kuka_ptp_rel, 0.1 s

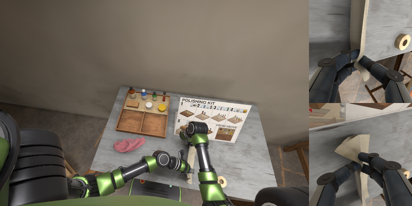R joints -11 -11 101 18 -85 105, 384 -178 84, -3 -36 -93, -8 -93 37, 0, tips 0 -6 145, 12 4 147, -12 4 146. L joints -56 -15 94 66 -40 102, 217 -162 84, -4 -44 -90, -8 -89 44, 0, tips 0 5 145, 12 -6 147, -12 -4 146. Torso joints 786. Base. Camera 99 10 977, 52 8 -85, 16 -99 0

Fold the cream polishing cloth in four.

R: PTP_REL {A1 -2.71, A2 1.32, A3 -3.14, A4 -1.26, A5 1.99, A6 2.40}
L: PTP_REL {A1 2.51, A2 -0.66, A3 -1.60, A4 3.41, A5 -1.71, A6 -4.92}
